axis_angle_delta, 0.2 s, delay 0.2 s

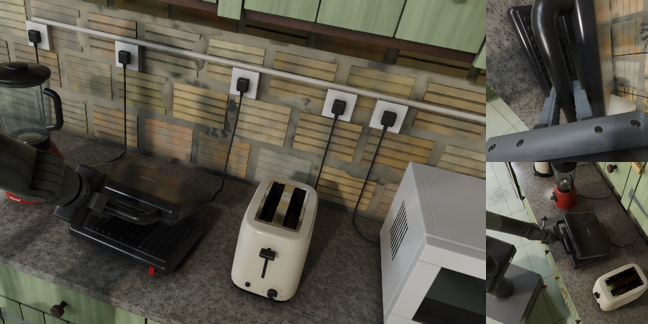R 450 287 1001, 53 43 -73, 56 47 68, 22. Camera 341 -399 1538, 47 72 -50, 87 -47 14

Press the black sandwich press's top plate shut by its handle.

position: -1.3 -1.2 -4.1; rotation: -0.54 0.84 0.01 2.7; gripper: 1.6
